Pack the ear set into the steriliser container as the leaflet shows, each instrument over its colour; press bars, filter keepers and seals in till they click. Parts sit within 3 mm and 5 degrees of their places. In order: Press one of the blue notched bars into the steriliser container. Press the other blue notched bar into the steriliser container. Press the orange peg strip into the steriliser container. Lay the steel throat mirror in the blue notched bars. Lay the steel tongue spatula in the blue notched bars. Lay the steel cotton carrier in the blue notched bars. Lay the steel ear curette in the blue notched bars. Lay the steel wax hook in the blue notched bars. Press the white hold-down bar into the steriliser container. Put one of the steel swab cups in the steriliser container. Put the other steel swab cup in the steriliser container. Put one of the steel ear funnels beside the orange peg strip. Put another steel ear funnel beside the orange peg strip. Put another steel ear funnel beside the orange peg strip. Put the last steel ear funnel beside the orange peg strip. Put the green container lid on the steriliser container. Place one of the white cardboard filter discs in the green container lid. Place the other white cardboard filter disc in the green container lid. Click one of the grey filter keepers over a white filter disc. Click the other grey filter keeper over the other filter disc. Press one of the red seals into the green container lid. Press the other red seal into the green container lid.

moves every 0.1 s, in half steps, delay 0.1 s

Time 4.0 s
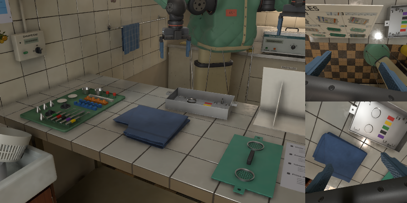C523 R529576550500600500598500520110e459458635 L658553547500600500426500567110e773513599

L503498504
hold
hold
hold
L502496505
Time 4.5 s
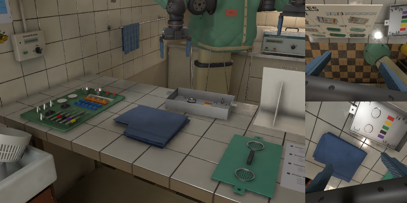C523 R529576550500600500598500520110e459457635 L659553547500600501426500567110e773514599

L504494506
hold
hold
hold
hold
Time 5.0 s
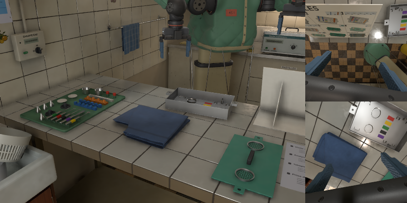C523 R529576550500600500598500520110e459457635 L659552548500600500426500567110e773513599

R500496504
R498496504
R495494502500502500500 L503496504
R490492502499504502500
R487492503497504501500
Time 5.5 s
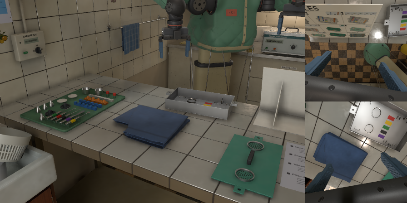C523 R528576550500600500598500519110e458458635 L659552548500600500426500567110e773513599

R486492502497504501500
R482492500499506502500
R479490498498508504500
R475488501496508503500
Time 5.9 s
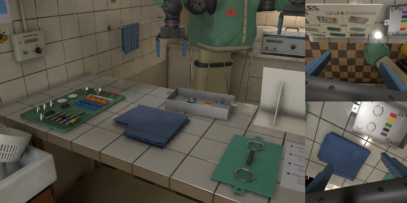C523 R525575549499600499599501515110e458457638 L659552548500600500426500567110e773513599

R472488502497508501500
R469488500497510501500e491514504
R466488501498510504500e491514504
R464486500498510504500e490512506
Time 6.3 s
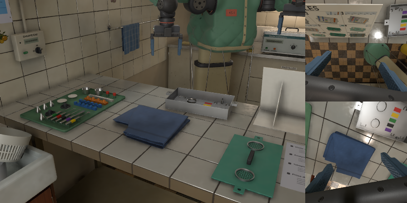C523 R518573548498600497600502508110e456457642 L659552548500600500426500567110e773513599

R462486499496512503500e492512507
R457486501496514503500e490512511
R458486503496514503500e490514511
R455486504496514503500e487516512
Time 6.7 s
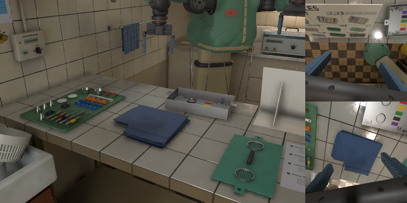C523 R509571548496600495600504499110e454458648 L659552548500600501426500567110e773513599

R453488505496514503500e486518513
R451488504496514503500e486520513
R450490506497516501500e486524515
R449490508497516501500e483526516
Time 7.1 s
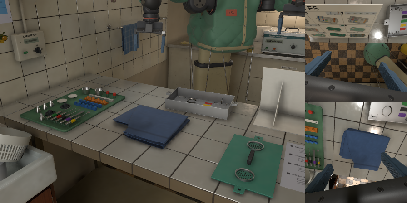C523 R498569548494600493599505488110e452459655 L659552548500600500426500567110e773513599

R448490509496516503500e483528516
R446492508496518503500e483528516
R447494511497518501500e483532516
R446494513497518501500e482534518
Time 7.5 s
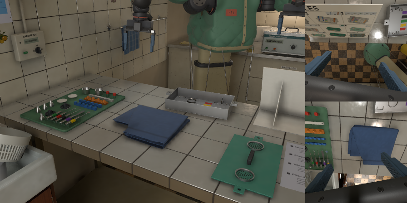C523 R486568549493599492597505475110e449462662 L659552548500600500426500567110e773513599

R448496514497518501500e482536518
R448498514497518501500e481538515
R448500514498518499500e481540515
R450502515498518499500e481540515
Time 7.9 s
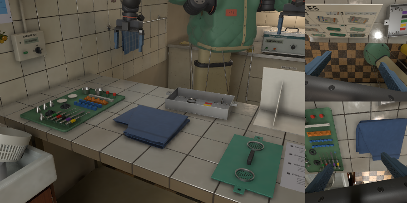C523 R475568552492599491592504462110e446467670 L659552548500600500426500567110e773514599

R451506517498518499500e481544515
R452506518498518499500e482544513
R452508518498518499500e483546511
R455510517498518499500e484546510
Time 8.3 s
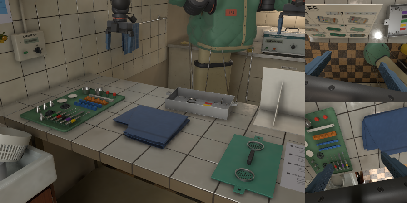C523 R463570555492599491586502450110e443473677 L659552548500600500426500567110e773513599

R457514518500518500500e484548510
R460514518500516500500e484548510
R462514517499516497500e485548508
R464516518499516497500e486548506
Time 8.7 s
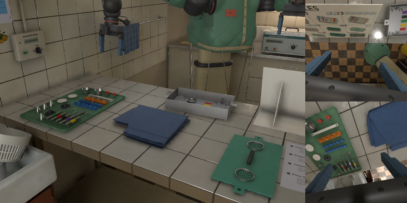C523 R454574558492599491579501439110e440481683 L659552548500600500426500567110e773514599

R465520516501516498500e486548502
R468520515501516498500e487546498
R470522514501516498500e488546496
R472522515501516498500e489546499
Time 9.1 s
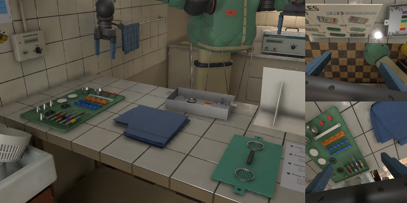C523 R446579561494600492571499430110e438489687 L659552548500600500426500567110e773513599

R475522514501514498500e490544497
R478522513501512498500e490546497
R480524512501512498500e491542495
R481524511501512498500e492540494
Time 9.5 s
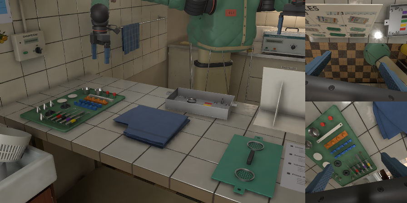C523 R440585563495600494563498423110e436497690 L659552548500600500426500567110e773514599

R484524510501512498500e493540487
R485522508501512498500e493542487
R487522509502512496500e494538486
R489520508502510496500e495534484
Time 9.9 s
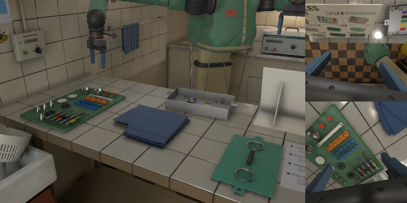C523 R436591564496600495556498417110e435505691 L659552548500600500426500567110e774514599

R490522506501508498500e496532482
R491520504501510498500e496532482
R494520504501510498500e496532482
R494518504501508498500e496532482
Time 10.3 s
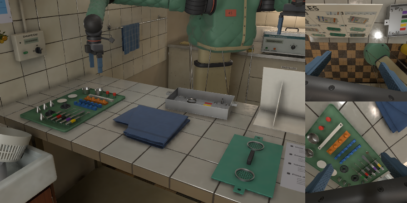C523 R434596565498600497550498413110e435511691 L659552548500600500426500567110e774514599

R495518504503506499500e497528480
R496514503503506499500e497524483
R496514503500506500500e498524479
R496512503500506500500e497522483
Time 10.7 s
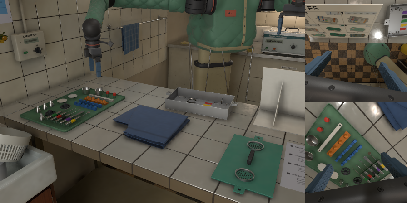C523 R432601565499600498545499411110e434516690 L659552548500600500426500567110e774514599

R499510502501506498500e498520479
R499512502e498520479
R499508502500504500500e498516481
R499506502502504501500e498508481
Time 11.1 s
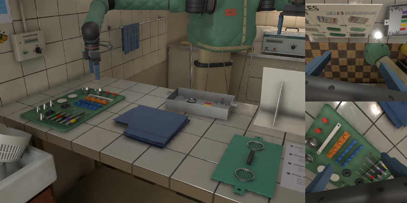C523 R432604565500600499542499409110e434520690 L659552548500600500426500567110e774513599

R499506502e498510479
R502504501500502500500e498508479
R501502503500504500500e497506480
R501502503e498506481
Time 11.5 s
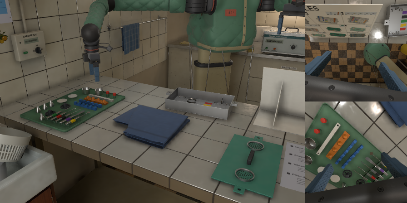C523 R431606565500600500540500408110e434522689 L659552548500600500426500567110e774514599

Re501508480
R502498501
hold
hold
hold
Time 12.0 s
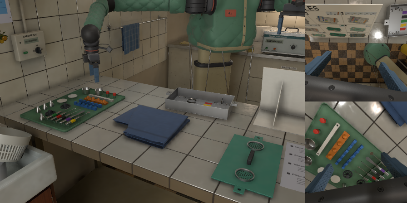C523 R431607564500600500539500408110e434523689 L659552548500600500426500567110e774514599

hold
hold
R504492505
hold
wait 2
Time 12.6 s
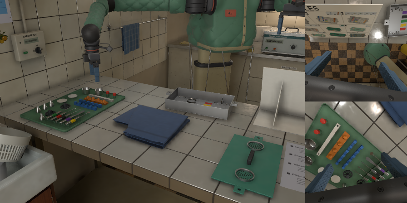C523 R432606565500600500539500408110e434523689 L659552548500600500426500567110e774514599

R497504505501508498460
R492514507501518498460
R485532512500530500460
R477548518500544500460
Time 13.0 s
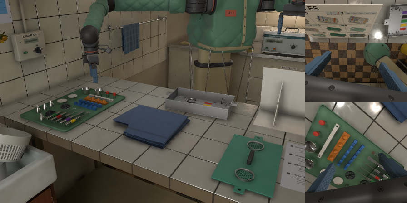C523 R430609565500600500531500405089e434523689 L659552548500600500426500567110e774514599

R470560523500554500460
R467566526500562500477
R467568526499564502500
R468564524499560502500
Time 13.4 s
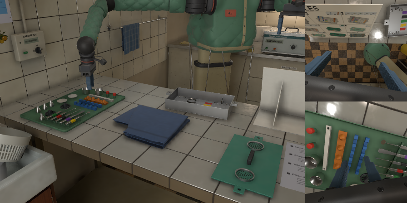C523 R423623570501600501489501401037e434522688 L659552548500600500426500567110e773514599

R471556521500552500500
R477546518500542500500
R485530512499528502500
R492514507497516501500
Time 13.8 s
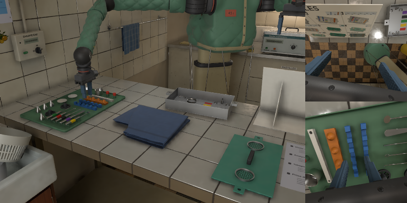C523 R417635573501600501455501411037e434521685 L659552548500600500426500567110e774514599

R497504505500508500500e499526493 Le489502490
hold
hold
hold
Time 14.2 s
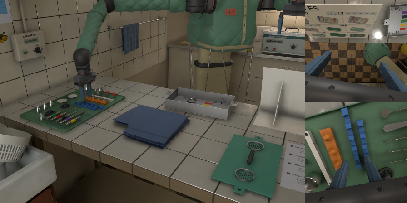C523 R416637574501600501450501413037e434524686 L659552548500600500426500567110e774514599

R509496500499500502495
R520496497
R530494493
R537494490
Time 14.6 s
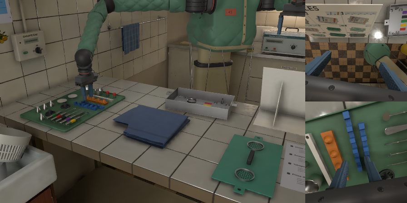C523 R419637573500600500450500413037e434524686 L659552548500600501426500567110e774514599

R533496492
R521496498
R511496501
hold
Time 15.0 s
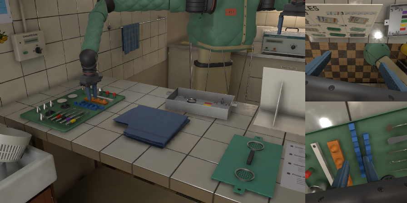C523 R424637571500600500450500413032e434524685 L659552548500600501426500567110e774514599

hold
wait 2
R504496493498500499518
R506496483
R509496469e499508457
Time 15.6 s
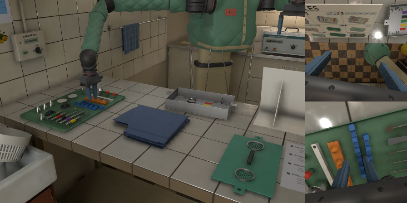C523 R425637570500600500450500413032e434524684 L659552548500600500426500567110e774514599

R512496463
R509496469
R506496483
R505496494
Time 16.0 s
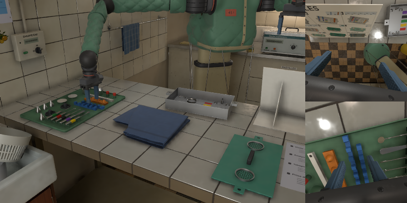C523 R426637563500600500450500413050e434525678 L659552547500600501426500567110e773514599

hold
hold
hold
R499496511500500500482
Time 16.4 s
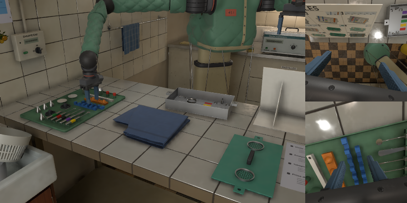C523 R427637562500600500450500413050e434525677 L659552548500600500426500567110e774514599

R496496521
R494496533
R492496541
R493496537
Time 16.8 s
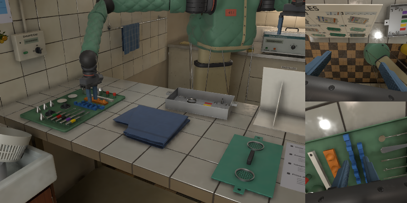C523 R426637566500600500450500413032e434524680 L659552547500600501426500567110e774514599

R496496525e500506500
R498496513
hold
hold
